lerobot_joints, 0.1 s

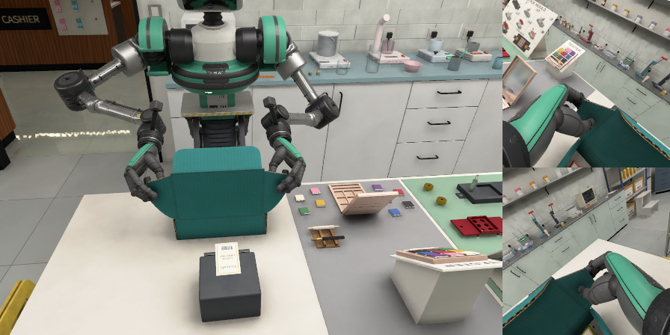R joints 68 52 -78 110 7 -62 153, 622 -150 1017, 70 53 -48, 60 -80 -1, 11, tips 14 34 124, 24 60 126, 6 60 126, -10 40 66, -21 39 60. L joints 37 34 -39 109 -3 -64 125, 624 131 1018, 69 -54 -48, -61 -79 1, 11, tips 15 -34 125, 24 -61 126, 7 -59 125, -10 -40 66, -22 -39 59. Torso joints 289. Base. Camera 1266 2 1485, -84 9 -54, 10 99 0
{"right_j1.pos": 68.3, "right_j2.pos": 52.1, "right_j3.pos": -78.1, "right_j4.pos": 110.4, "right_j5.pos": 6.7, "right_j6.pos": -61.9, "right_j7.pos": 153.0, "right_grip.pos": 11, "right_thumb_x.pos": 14.4, "right_thumb_y.pos": 34.2, "right_thumb_z.pos": 124.4, "right_index_x.pos": 23.6, "right_index_y.pos": 60.2, "right_index_z.pos": 125.9, "right_middle_x.pos": 6.4, "right_middle_y.pos": 59.9, "right_middle_z.pos": 125.6, "right_ring_x.pos": -9.8, "right_ring_y.pos": 40.1, "right_ring_z.pos": 66.3, "right_little_x.pos": -20.9, "right_little_y.pos": 39.4, "right_little_z.pos": 59.7, "left_j1.pos": 36.5, "left_j2.pos": 34.4, "left_j3.pos": -39.4, "left_j4.pos": 109.5, "left_j5.pos": -2.6, "left_j6.pos": -64.0, "left_j7.pos": 125.1, "left_grip.pos": 12, "left_thumb_x.pos": 14.6, "left_thumb_y.pos": -33.7, "left_thumb_z.pos": 124.5, "left_index_x.pos": 24.5, "left_index_y.pos": -60.6, "left_index_z.pos": 126.3, "left_middle_x.pos": 6.6, "left_middle_y.pos": -58.9, "left_middle_z.pos": 125.2, "left_ring_x.pos": -9.8, "left_ring_y.pos": -40.0, "left_ring_z.pos": 66.3, "left_little_x.pos": -21.6, "left_little_y.pos": -38.9, "left_little_z.pos": 59.3, "t1.pos": 289.0, "forward.pos": 0.0, "left.pos": 0.0, "turn_left.pos": 0.0}

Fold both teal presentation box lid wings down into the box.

{"right_j1.pos": 68.0, "right_j2.pos": 47.0, "right_j3.pos": -78.4, "right_j4.pos": 110.1, "right_j5.pos": 3.6, "right_j6.pos": -74.2, "right_j7.pos": 157.4, "right_grip.pos": 0, "right_thumb_x.pos": 16.4, "right_thumb_y.pos": 40.2, "right_thumb_z.pos": 122.3, "right_index_x.pos": 22.6, "right_index_y.pos": 54.2, "right_index_z.pos": 123.9, "right_middle_x.pos": 6.4, "right_middle_y.pos": 55.2, "right_middle_z.pos": 123.8, "right_ring_x.pos": -9.8, "right_ring_y.pos": 40.1, "right_ring_z.pos": 63.3, "right_little_x.pos": -20.9, "right_little_y.pos": 39.4, "right_little_z.pos": 57.7, "left_j1.pos": 36.8, "left_j2.pos": 28.6, "left_j3.pos": -41.1, "left_j4.pos": 108.7, "left_j5.pos": -12.0, "left_j6.pos": -73.6, "left_j7.pos": 129.3, "left_grip.pos": 0, "left_thumb_x.pos": 17.6, "left_thumb_y.pos": -57.7, "left_thumb_z.pos": 114.6, "left_index_x.pos": 21.5, "left_index_y.pos": -44.6, "left_index_z.pos": 119.3, "left_middle_x.pos": 5.5, "left_middle_y.pos": -47.9, "left_middle_z.pos": 119.2, "left_ring_x.pos": -9.8, "left_ring_y.pos": -40.0, "left_ring_z.pos": 63.3, "left_little_x.pos": -20.6, "left_little_y.pos": -38.8, "left_little_z.pos": 56.3, "t1.pos": 289.7, "forward.pos": 0.0, "left.pos": -0.1, "turn_left.pos": 0.0}
